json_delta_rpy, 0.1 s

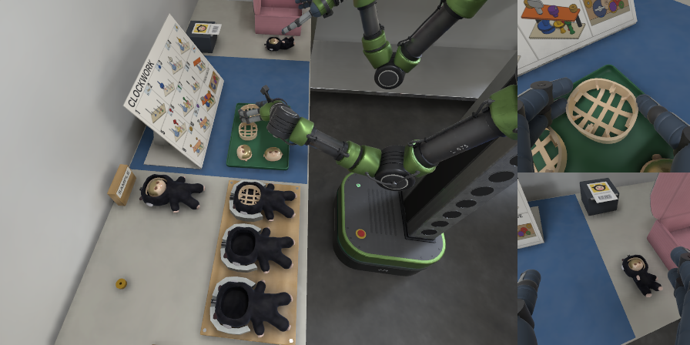R 571 -315 219, 77 -29 -57, -27 -96 13, 126, tips 0 -75 146, 12 74 147, -12 74 147. L 683 -34 37, 73 -46 -51, -59 -80 -11, 65, tips 0 41 145, 12 -39 146, -12 -43 147. Camera 544 691 775, 9 -53 -84, -99 -14 -1

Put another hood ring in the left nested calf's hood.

{"left": {"position": {"x": 0.2, "y": 0.2, "z": 2.3}, "grip": 0.38, "thumb": {"thumb_x": 0.0, "thumb_y": -1.1, "thumb_z": 0.0}, "index": {"index_x": 0.0, "index_y": 1.2, "index_z": -0.1}, "middle": {"middle_x": 0.0, "middle_y": 2.3, "middle_z": -0.1}}}
